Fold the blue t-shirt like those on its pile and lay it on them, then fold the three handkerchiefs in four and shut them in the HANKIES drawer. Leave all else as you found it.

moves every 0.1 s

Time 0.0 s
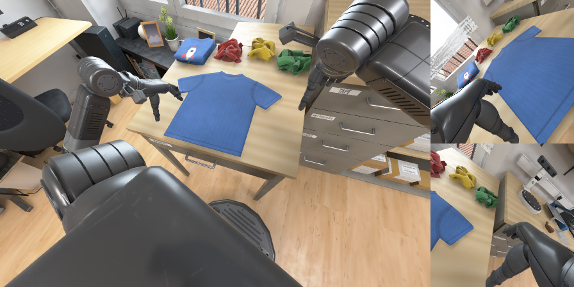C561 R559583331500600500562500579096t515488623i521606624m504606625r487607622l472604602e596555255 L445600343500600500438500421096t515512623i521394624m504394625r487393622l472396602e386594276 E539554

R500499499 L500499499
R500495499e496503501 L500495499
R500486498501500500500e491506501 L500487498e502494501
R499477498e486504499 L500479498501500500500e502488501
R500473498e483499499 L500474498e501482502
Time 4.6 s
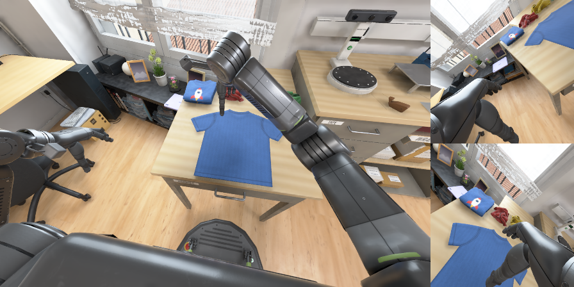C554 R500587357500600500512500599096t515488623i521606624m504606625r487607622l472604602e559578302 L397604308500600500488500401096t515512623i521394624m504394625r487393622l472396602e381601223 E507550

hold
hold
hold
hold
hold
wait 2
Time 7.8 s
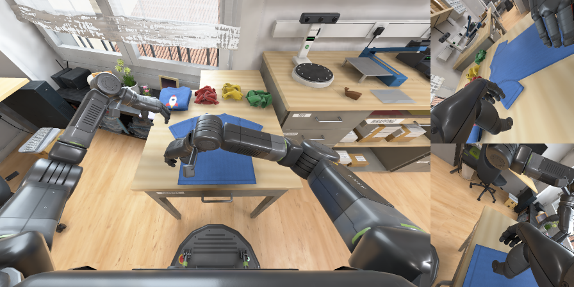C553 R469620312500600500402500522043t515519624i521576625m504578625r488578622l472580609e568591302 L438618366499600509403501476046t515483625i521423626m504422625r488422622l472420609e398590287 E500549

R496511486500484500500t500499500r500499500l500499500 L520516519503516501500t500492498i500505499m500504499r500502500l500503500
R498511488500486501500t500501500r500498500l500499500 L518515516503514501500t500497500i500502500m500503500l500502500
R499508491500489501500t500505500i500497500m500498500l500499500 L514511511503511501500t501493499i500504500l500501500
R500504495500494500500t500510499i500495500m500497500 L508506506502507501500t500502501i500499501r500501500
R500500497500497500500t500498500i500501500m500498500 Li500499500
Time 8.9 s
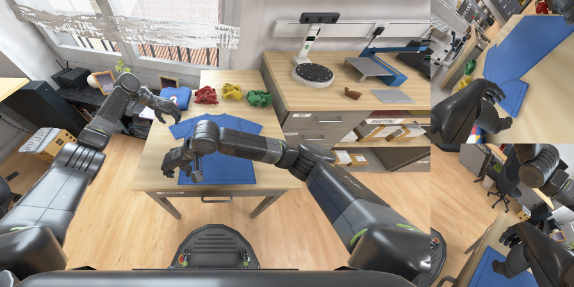C553 R467626307500600500400500499042t515518624i521575625m504575625r488576622l472578609e567593301 L446626374500599514400500499042t515481625i521424625m504424625r488424622l472422609e409587296 E500549

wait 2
R501499499
hold
R501501499 L501500500
R500506498 L500505500498500500500
R500510498e500502499 L500510499497500500500
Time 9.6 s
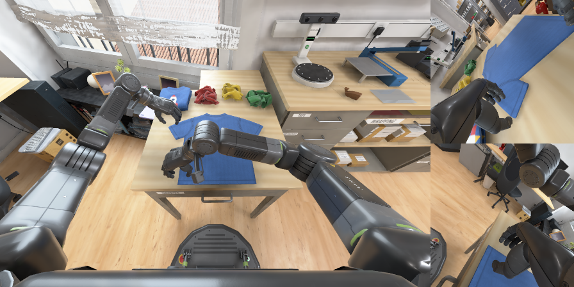C553 R467627307500600500400500499042t515518624i521575625m504575625r488576622l472578609e567593301 L446626374500599513400500499042t515481625i521424625m504424625r488424622l472422609e410587296 E500549

R499511498 L500511499497500500500
R500510498 L499510499497500500500
R500508498 L500507500497500500500
R501506499 L501506499498500500500
R501505499 L501504499499500500500
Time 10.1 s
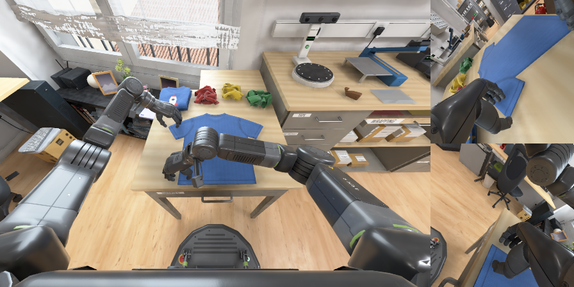C553 R467632306500600500400500499042t515518624i521575625m504575625r488576622l472578609e567595299 L446632374500600508400500499042t515481625i521424625m504424625r488424622l472422609e413587298 E500549

R501504499 L500503499
R500503499 L500502500
R500502499 L501502499
R501501499 L501501499
R501501499
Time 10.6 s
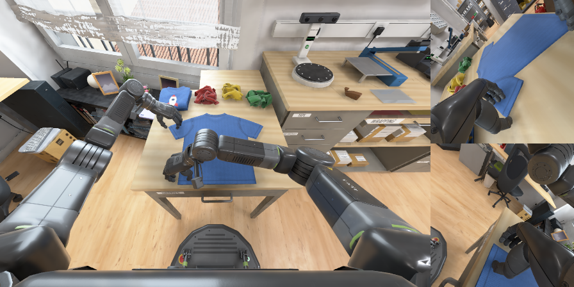C553 R466633307500600500400500499042t515518624i521575625m504575625r488576622l472578609e567596299 L445633374500600507400501499042t515481625i521425625m504424625r488424622l472422609e413587298 E500549

hold
hold
R502501499t500501500i500499500m500499500r500499500l500498500 L502500499t500498500i500501500m500501500r500501500
R503501499t500503500i500498500r500495500l500495500 L503500499t500495499i500502500r500506500l500506500
R504501500t501515498i500492499m500496499r500494500l500494500 L503500499t501483496i500508499m500504499
R504501500t500504500i500496500m500496500r500496500 L503500499t500495500i500504500m500504500r500504500l500503500
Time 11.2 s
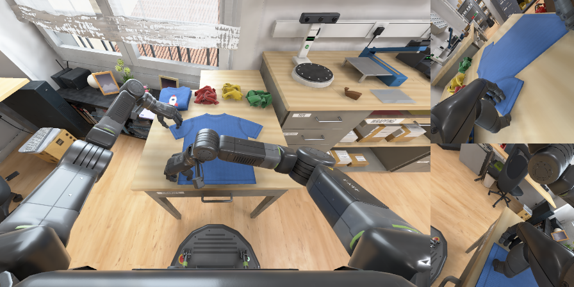C553 R467634307500600500400500499033t515524623i521570625m504573625r488571622l472573609e568596299 L446634374501600507400501499029t515472623i521429625m504427625r488429622l472427609e414588298 E500549

R503501499t500503500i500496500m500496500r500497500l500497500 L504500499i500504500m500505500r500503500l500503500
R503500498t500501501i500497501m500496501r500496500l500496500 L503500499t500502502i500503501m500504501r500504500l500504500
R503500499m500496500 L503500499i500503500m500504500
R504501499t500501501i500495500m500495500r500495500l500495500 L503500499t501492498m500502499r500504500l500505500
R504501499t500502501m500495500 L504501499t502477493i500511497m500506498r500504500l500505500
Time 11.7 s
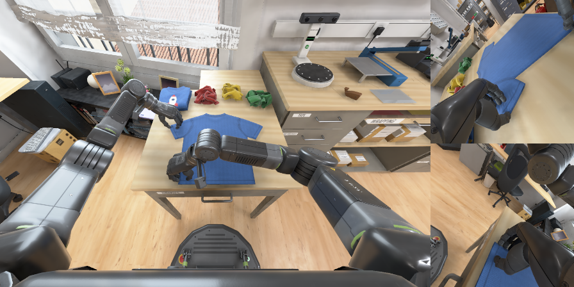C553 R468633307500600500400500499022t515529624i521565626m504567625r488565622l472568609e569596299 L447634374501600507400501499021t516469624i521434625m504433625r488434622l472432609e414588298 E500549

R504501499t500502501i500495500m500495500r500496500l500495500 L504500499t504466486i500517495m500509497
R504501499t500502501m500496500 L503500499t503470486i500517494m500509497
R504501499t501506498i500495499m500498499r500495500l501495500 L503499499t502481490i499513495m500507498r500503500l500503500
R504501499t502521493i500488496m500494498r500494500l501494500 L503499499t502482491i499515495m500505499r500504500l500503500
R504501499t504532485i499481492m500490496r500494500 L503499499t503482491m500505499l500503500
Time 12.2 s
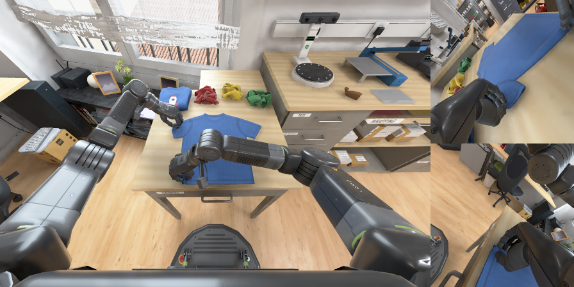C553 R470634307500600500400500499002t516541621i521556624m504560624r488559622l473560609e570596299 L449634374500600507400500499000t516452619i521439624m504441623r488439622l472437609e415588298 E500549

R503500499t504530485i499483493 L503499499t503481490i499517494m500506499r500503500l501503500
R503499499m500493497r500498500l500498500 L504500499t503480489m500507498r500503500l501503500
R503499499t504524487i500483493r500498500l500498500 L504500499i499518493l500503500
R503500499m500494498l500498500 L503500499r500502500
Rt504524487i499481493m501493498r500497500l500498500 L502500499t504479489i500519493m501506498
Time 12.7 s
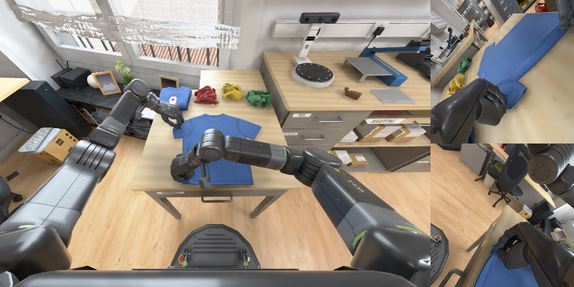C553 R471634307500600500400500499000t516545620i523557624m504556623r488555622l473557609e571596298 L450634374500600507400501499000t516452619i521440624m504442623r488443622l472441609e415588298 E500549

Rl500498500 Lr500501500l500501500
Rt503524487i496481492m501493497r500498500l500498500 Lm501507497r500501500
Rt503526486m500492497r500498500l500498500 Lt503478488i498519493m500508497r500502500l500502500
Ri498480491l500498500
Rr500498500 Lm500509497
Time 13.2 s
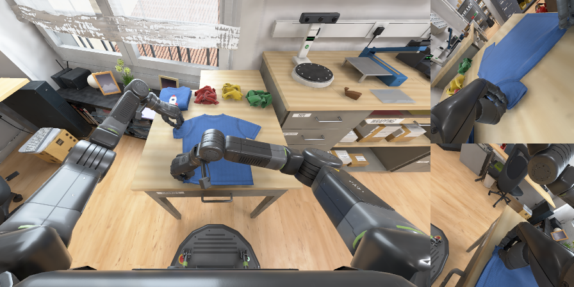C553 R471634307499600500400499499000t513545621i517557625m503555624r488552622l473554609e572596298 L450633374501600507400501499000t516451620i523442625m504442624r488445622l472443609e415588299 E500549

Lt503478487i497518492r500502500l501501500
R501500500 Ll501501500
L500500499i496518492m501509496l500502500
R502498500 L500495499500500501500i496518492
R502496500500500501500 L501490499500500502500
R501495500500500503500 L502487499t505478487i499519492
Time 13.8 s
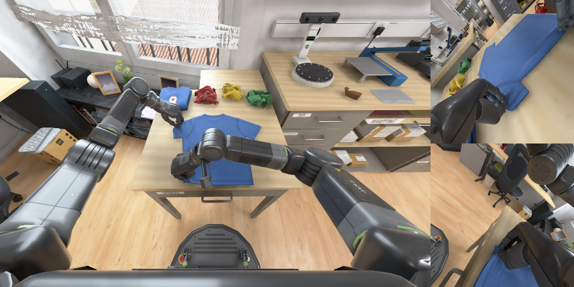C553 R471633307499600500400499499000t513545621i517557625m503555624r488551622l473553609e572596298 L450631374499600507400499499000t515451620i521442625m504443625r488447622l472445609e415588298 E500549

R501495499500500503500 L503486499501500502500
R502494499500500503500 L504485499501500502500
R503494499500500503500 L506484499501500502500t505477487m500510496r500501500
R503494499500500503500 L508484499501500503500i499520491
R503494499500500504500l500499500 L510483499501500503500
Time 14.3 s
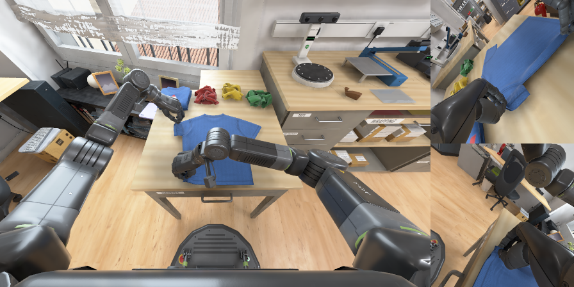C553 R472630307493600500400493499000t513545621i517557625m503555624r488551622l473553609e575596297 L453624374495599509400495499000t513450620i518441625m503443625r488448622l472445609e414586299 E500549

R504494499500500504500 L513482499501500503500l501501500
R506494499500500504500 L516482499501500503500t507476486i503521491
R506493499500500505500 L520481499501500503500i504522491
R507493499500500506500 L523482499501500504500
R508494498500500506500 L527484499501500504500m502511495r500501500
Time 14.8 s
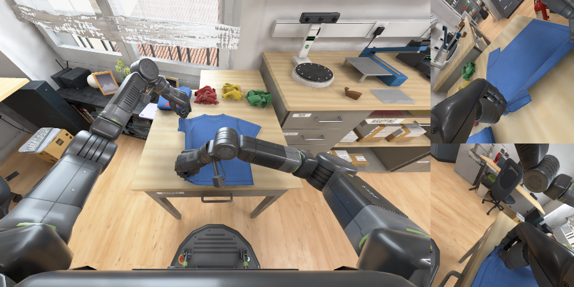C553 R474627306484599500401484499000t513545621i517557625m503555624r488551622l472552609e580597295 L462615374489599511401489499000t514450620i519440626m503444625r488448622l473446609e418583302 E500549

R509494498500500506500 L530486498501500504500
R509495499500500506500 L533489498501500504500i501523490
R510496499500500506500 L535491499501500504500
R510498499500500506500 L536496499502500505500
R510499499500500506500 L535500499502501505500
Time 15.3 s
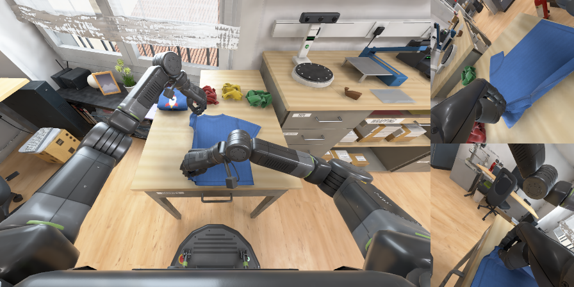C553 R478626306473596500404473499000t513545621i517557625m503555624r488551622l472552609e588598290 L479611374481597513402481499000t514450620i517440626m503444625r488449622l473446609e428580306 E500549

R509500499500500506500 L534504498502501504500
R508501499500500506500 L531507498501500504500
R507503499500500506500 L527510499501500504500e520496503
R507503499500500505500 L524511499501500503500
R506503499500500505500 L520513499502500503500
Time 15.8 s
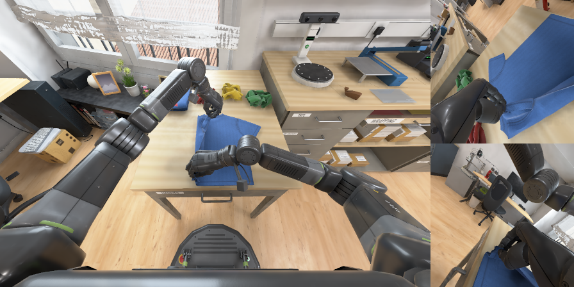C553 R482627306464593500407464499000t513545621i517557625m503555624r488551622l472552609e594600284 L494616374474595514403474499000t514450620i517440626m503444625r488449622l473446609e439578308 E500549

R504503499500500505500 L517514499502501503500
R503504499500500504500 L513513499501501503500
R502503499500500504500 L510512499501500503500
R502503499500500503500 L507512499501500502500
R501503499500500503500 L505512498501500502500
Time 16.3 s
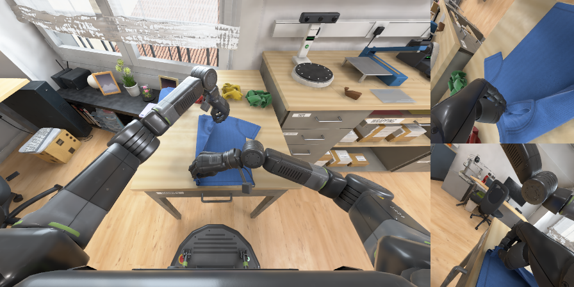C553 R484629306457590500410457499000t513545621i517557625m503555624r488551622l472552609e597602280 L499624374469594516405469499000t514450620i517440626m503444625r488449622l473446609e446579308 E500549

R501502499500500503500t506527485 L503510499501500502500
R500502499500500503500 L502509499
R500501499500500502500 L501508499501501501500
R500501499500500502500m501491496 L501507499501501502500
L500504499500500501500
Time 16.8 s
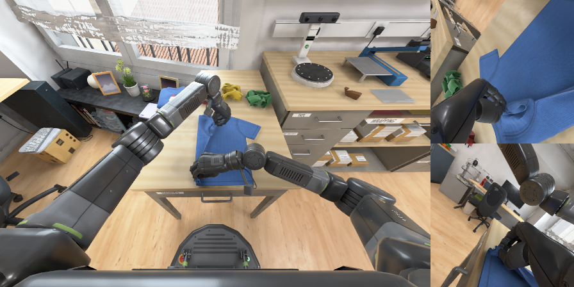C553 R484630306453588499412453499000t513545621i517557625m503555624r488551622l472552609e598604278 L501629374466592517406466499000t514450620i517440626m503444625r488449622l473446609e448581307 E500549

hold
hold
R499500499i502478491
hold
R498500499r500499500 L498499499
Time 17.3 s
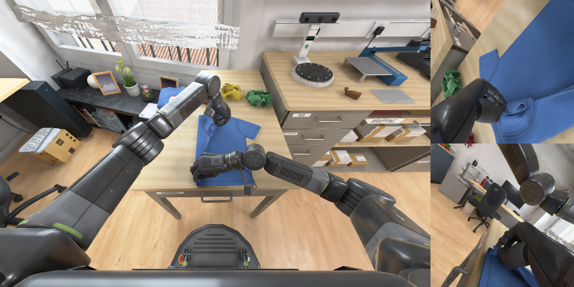C553 R484630306453588500412453499000t516546621i524556626m503554624r488551622l472552609e598604277 L500629374466593517406466499000t514450620i517440626m503444625r488449622l473446609e448581307 E500549

Rt504527485m501491496l500499500
R498500499 L498499499
Rr500499500
Rm501491496
Rt504527485i494479490
R500499499500500499500t503525486i494480491m501492496 Lt505479488i503522491
R501498499500500498500t501513494i496487495m501496498r500503500l500503500 L501498499500500499500t504491496i503516495m501505498r500498500l499498500
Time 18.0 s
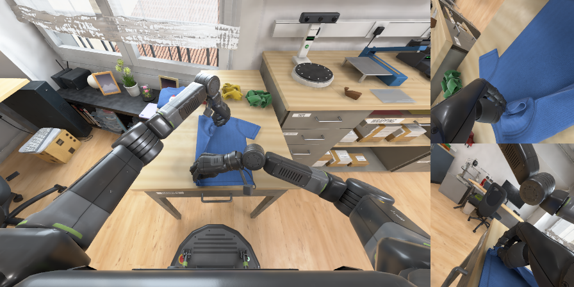C553 R483631306453588499412453499000t516546621i524556626m503554625r488549622l472551609e598604278 L500629374466593517406466499000t515450620i519440626m503444625r488449622l473446609e448581307 E500549

R501498499500500497500t500496501i497499498m501503500r500508500l500507500 L502498499500500498500t501508502i501505498m501499499r500493500l500495500
R502498499500500496500t499488503i498503499m501506501r500511500l500510500 L502498499500500498500t499516505i496498500m500496501r500492500
R502499499500500496500t499487503i497503499r500508500l500507500 L502498499500500498500t500519505i498497500m500495501r500493500l500494500
R502499499500500497500t500485503i498505500m500507501r500506500l500507500 L502498499500500498500t501519504i499495500m500494501r500494500l500493500
R501499499500500497500t500493501i499505500m500504500r500504500l500505500 L502498499500500498500t500509501i500496500l500494500
